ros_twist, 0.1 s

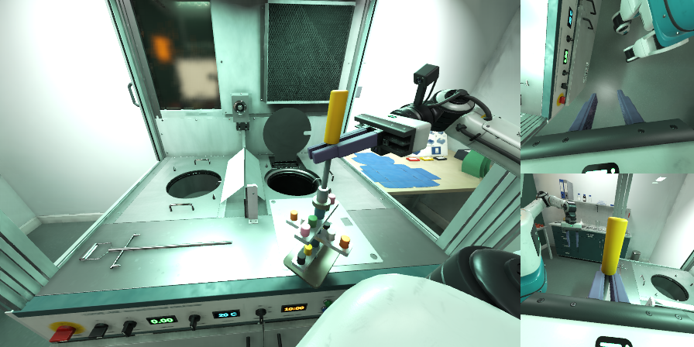R 292 -359 1243, 54 79 -28, 83 -56 -1, 12. L 340 188 1072, 0 0 -100, -96 28 0, 48. Base. Head -43 30. Camera 138 -64 1380, 64 -59 -50, -68 -73 0

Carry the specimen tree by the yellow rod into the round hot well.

right_twist: {linear: {x: 0.094, y: -0.143, z: 0.012}, angular: {x: 0.01, y: -0.02, z: -0.46}}
right_gripper: {position: 0.000}
left_twist: {linear: {x: 0.000, y: 0.000, z: 0.000}, angular: {x: 0.00, y: 0.00, z: 0.00}}
left_gripper: {position: 0.048}
cmd_vel: {linear: {x: 0.000, y: 0.000}, angular: {z: 0.00}}
head: {pan: 0.00, tilt: 0.00}
